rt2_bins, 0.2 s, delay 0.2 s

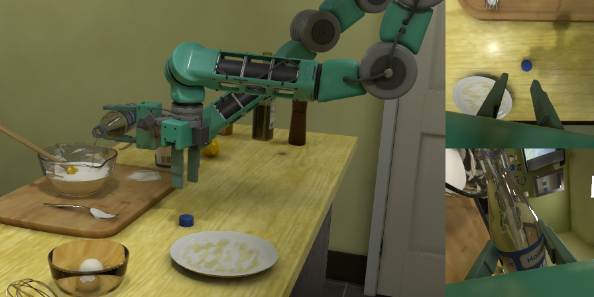R 611 -25 1062, 100 0 0, 0 0 100, 64. L 330 230 1007, 0 0 -100, -32 -95 0, 44. Base. Camera 0 1405 1404, 20 -95 -25, -97 -22 4

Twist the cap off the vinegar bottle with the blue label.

0 128 128 128 128 128 128 121 128 135 140 128 128 128 147 128 128 128
